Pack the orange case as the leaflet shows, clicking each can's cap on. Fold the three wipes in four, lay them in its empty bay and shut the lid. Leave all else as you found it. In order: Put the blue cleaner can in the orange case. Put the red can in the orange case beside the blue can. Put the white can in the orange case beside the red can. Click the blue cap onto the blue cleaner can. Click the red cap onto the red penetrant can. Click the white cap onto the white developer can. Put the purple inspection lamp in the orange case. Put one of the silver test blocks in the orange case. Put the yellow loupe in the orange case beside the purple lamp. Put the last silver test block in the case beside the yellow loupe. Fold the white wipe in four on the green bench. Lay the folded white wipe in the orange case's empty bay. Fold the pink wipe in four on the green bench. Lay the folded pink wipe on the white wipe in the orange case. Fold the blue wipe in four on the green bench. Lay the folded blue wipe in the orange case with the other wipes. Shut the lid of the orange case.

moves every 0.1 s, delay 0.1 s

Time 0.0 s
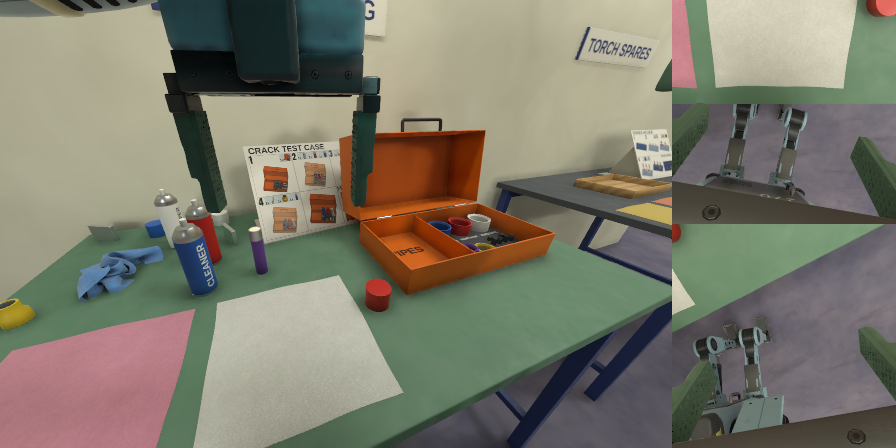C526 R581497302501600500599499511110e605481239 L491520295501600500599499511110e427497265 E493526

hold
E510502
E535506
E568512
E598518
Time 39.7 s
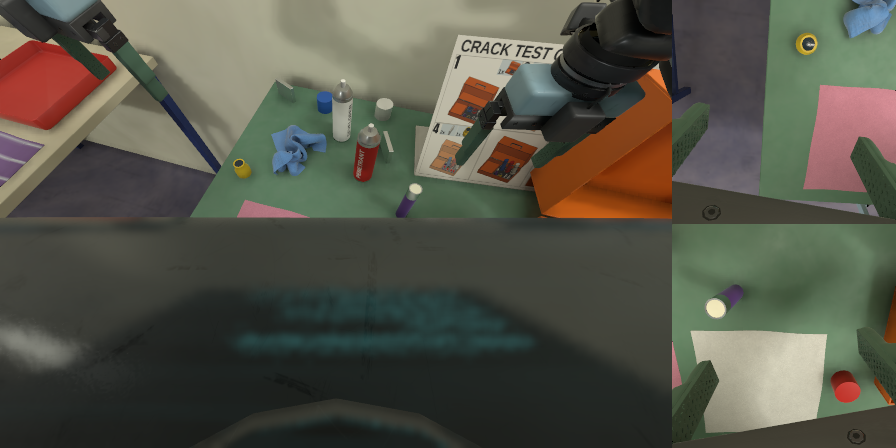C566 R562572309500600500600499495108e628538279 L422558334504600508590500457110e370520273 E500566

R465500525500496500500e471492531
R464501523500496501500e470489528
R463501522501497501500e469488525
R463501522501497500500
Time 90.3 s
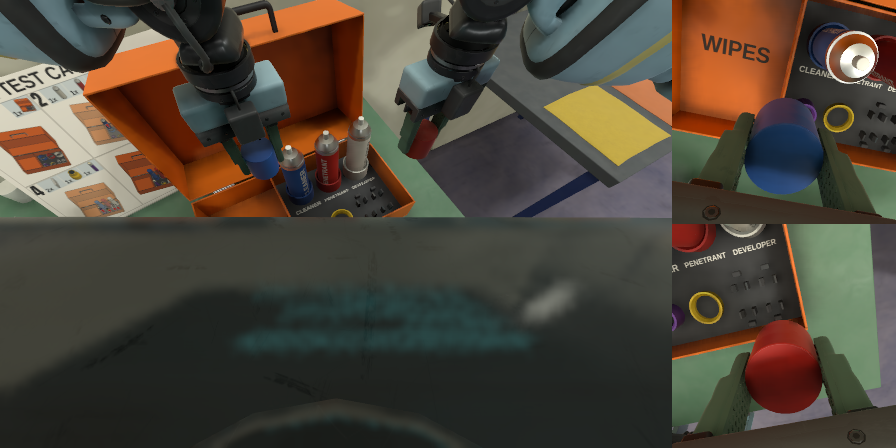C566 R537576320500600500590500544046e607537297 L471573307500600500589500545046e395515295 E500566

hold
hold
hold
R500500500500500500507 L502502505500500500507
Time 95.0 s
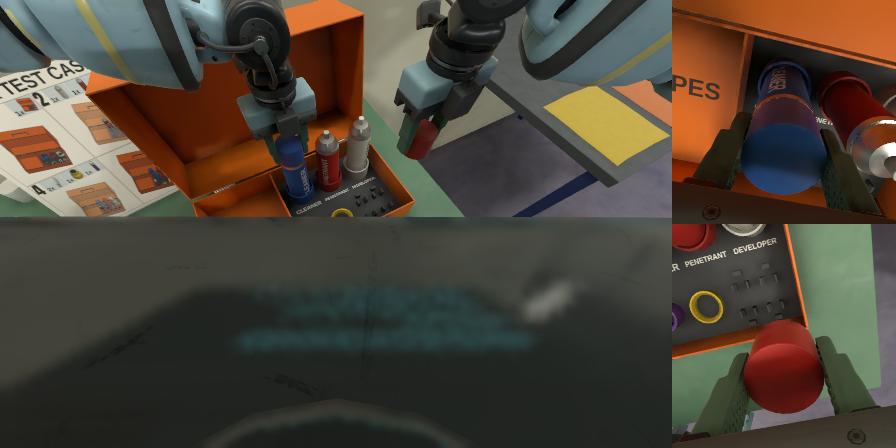C566 R537577320501600500590500544049e607537297 L478591327500600500589500546050e405526303 E500566

L499501500
L500498500
L500495500
L500493500
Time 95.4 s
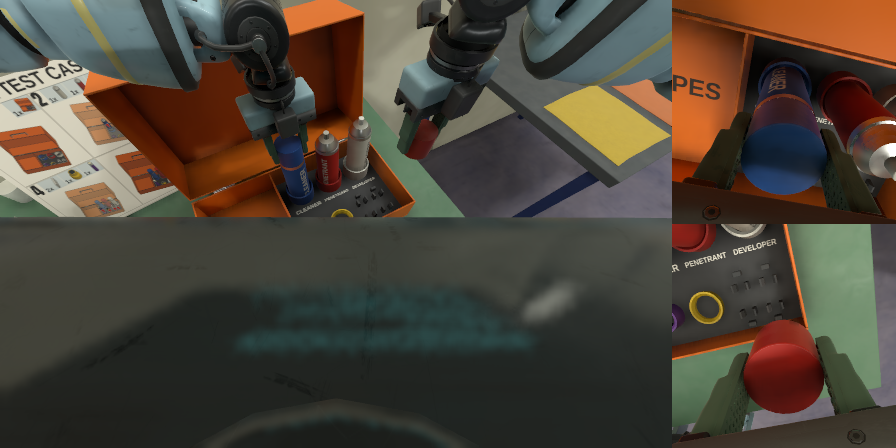C566 R537576320501600500590500544049e607537297 L478591327500600500589500546050e405526303 E500566

L500495500
hold
hold
L500499500500500500509
hold
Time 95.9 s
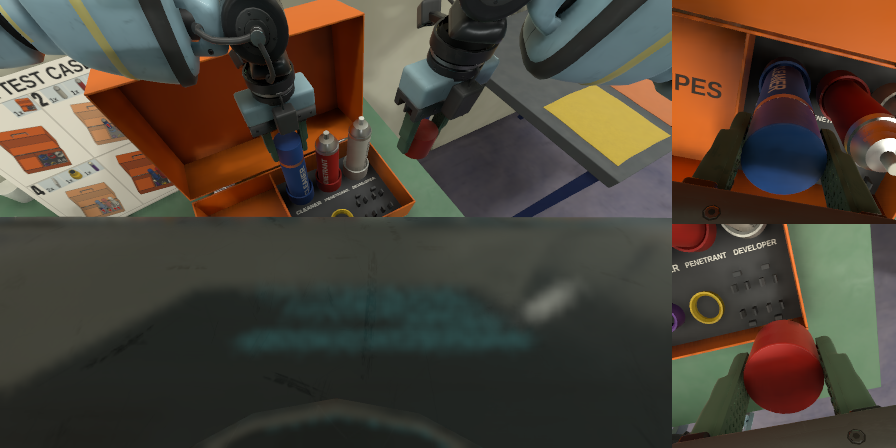C566 R537576320501600500590500544049e607537297 L478589327500600500589500546050e405525302 E500566

hold
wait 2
L500502500
L500504500
L500505500
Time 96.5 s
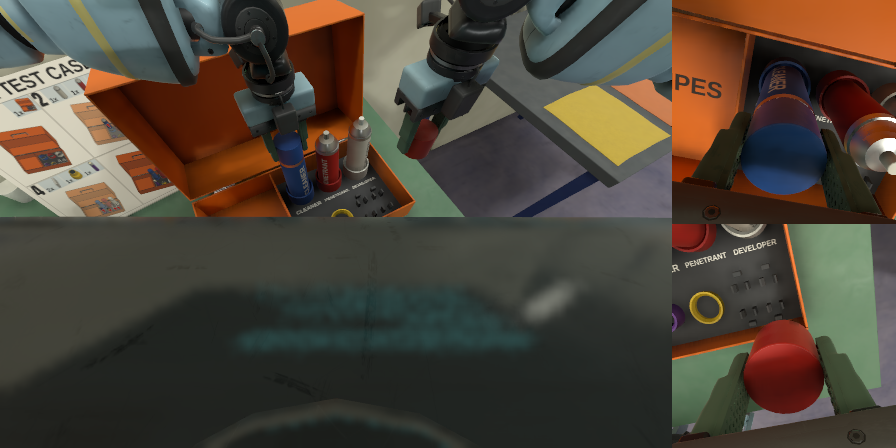C566 R537576320501600500590500544049e607537297 L478590327500600500589500546051e405525303 E500566

L500504499
hold
L500501500
hold
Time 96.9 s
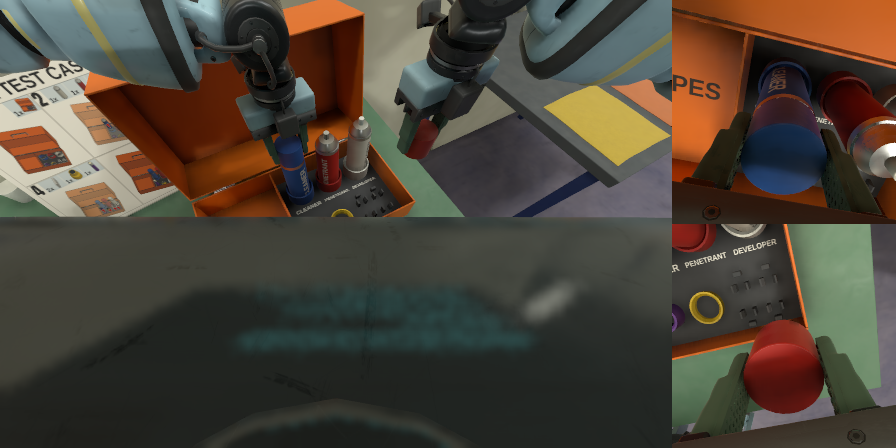C566 R537576320501600500590500544049e607537297 L478591327500600500589500546051e405526303 E500566

L500500500
L500500500500500500515
hold
hold
hold
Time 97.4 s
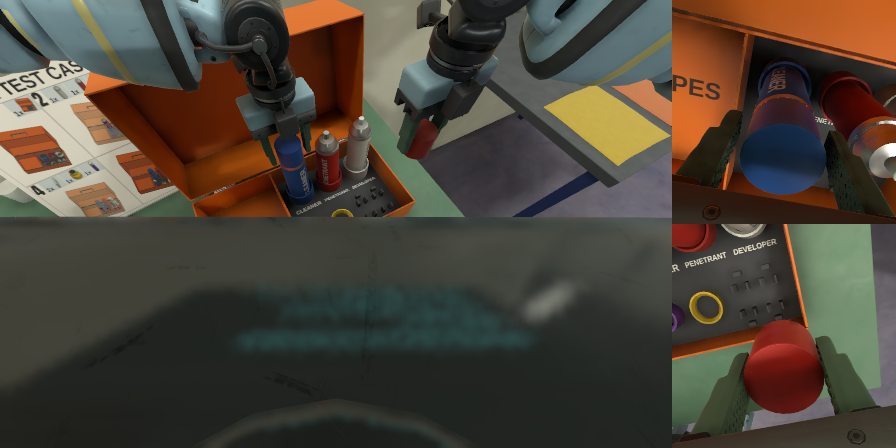C566 R537577320501600500590500544049e607537297 L478591327500600500589500546066e405526303 E500566

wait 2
L500494500
L500486500500500500504
L499478500e500486497
L497474497500501501505
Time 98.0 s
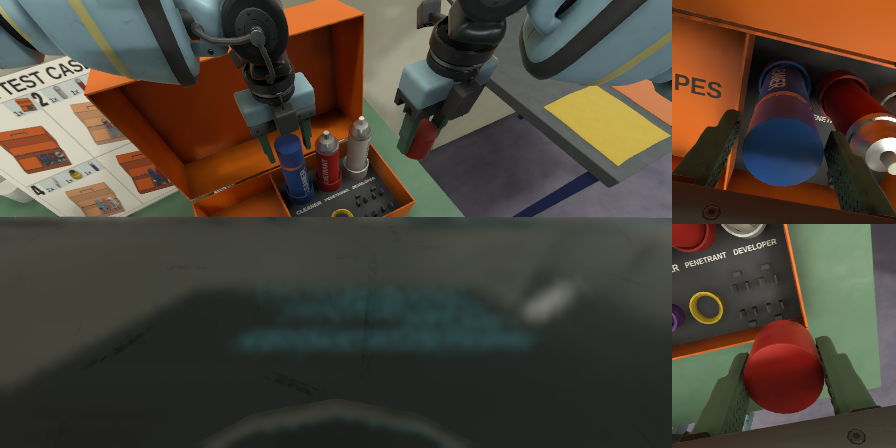C566 R537576320501600500590500544049e607537297 L478587327501600500589500546070e405523302 E500566

L490477490
L483483483500500500505
L475489475
L470493469500500500506
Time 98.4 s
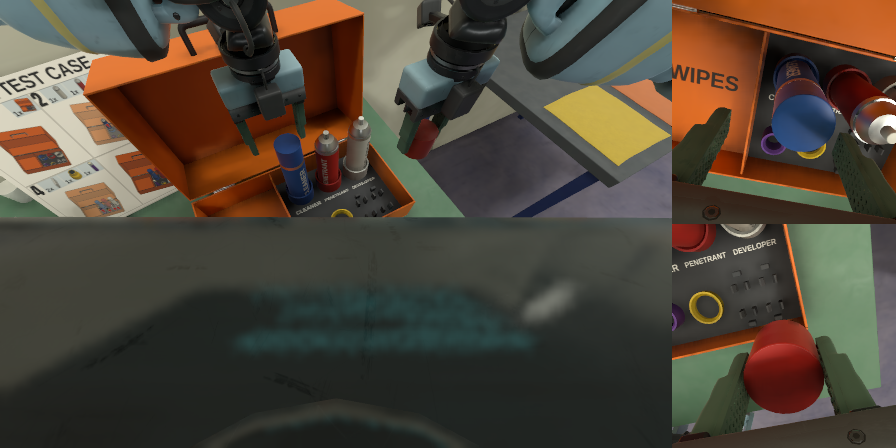C566 R537576320500600500590500544049e607537297 L472578322500600500589500545079e397518297 E500566

L468496466
L468496466499500500506
L467496467499500500500e467498471
L467496467499500500506
